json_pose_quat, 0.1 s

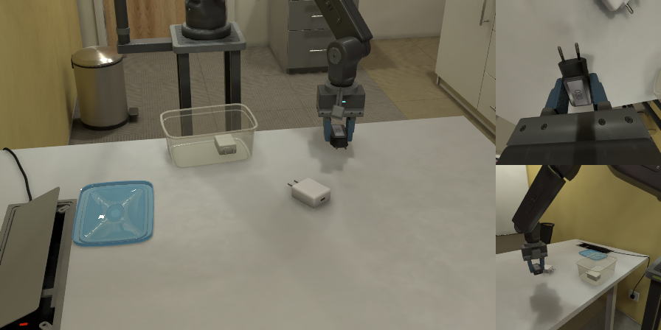R 470 236 93, 1 0 -100, -16 -99 0, 36. Camera 1662 -155 721, -86 14 -50, 16 99 0
{"arm": {"position": [0.470, 0.236, 0.093], "rotation": [0.001, -0.997, 0.081, -0.002], "gripper": 0.036}}

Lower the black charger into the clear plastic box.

{"arm": {"position": [0.445, 0.193, 0.110], "rotation": [-0.002, -0.998, 0.059, 0.000], "gripper": 0.026}}
